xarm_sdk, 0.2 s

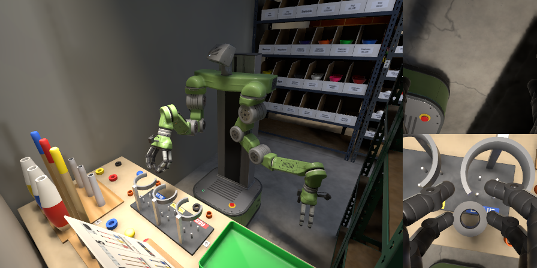R 605 -4 798, 53 9 -85, 18 -98 0, 29, tips 18 -22 147, 18 22 147, -18 24 147, -18 -25 147. L 187 561 513, 0 0 -100, 94 33 0, 126, tips 18 74 147, 18 -74 147, -18 -74 147, -18 74 147. Base. Camera 1044 641 1341, -68 -57 -45, -63 78 -5
right.set_servo_cartesian([605.3, -4.1, 797.9, -180.0, -32.3, 10.1])
right.set_gripper_position(192)
right.move_thumb(18.4, -22.1, 146.5)
right.move_index(18.4, 22.4, 146.9)
right.move_middle(-18.4, 24.4, 147.0)
right.move_ring(-18.4, -24.7, 147.0)
left.set_servo_cartesian([187.1, 560.9, 513.1, 180.0, 0.3, 109.1])
left.set_gripper_position(850)
left.move_thumb(18.4, 74.0, 146.6)
left.move_index(18.4, -74.1, 146.5)
left.move_middle(-18.4, -74.1, 146.5)
left.move_ring(-18.4, 74.1, 146.5)
base.move(0.0, 0.0, 0.0)

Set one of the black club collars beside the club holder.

right.set_servo_cartesian([576.1, 9.5, 759.8, -179.9, -32.2, 13.6])
right.set_gripper_position(197)
right.move_thumb(18.4, -22.3, 146.6)
right.move_index(18.4, 23.0, 146.1)
right.move_middle(-18.4, 2.9, 140.0)
right.move_ring(-18.4, -3.7, 140.0)
left.set_servo_cartesian([187.0, 561.2, 512.8, 179.9, 0.2, 109.1])
base.move(0.2, 0.0, 0.0)
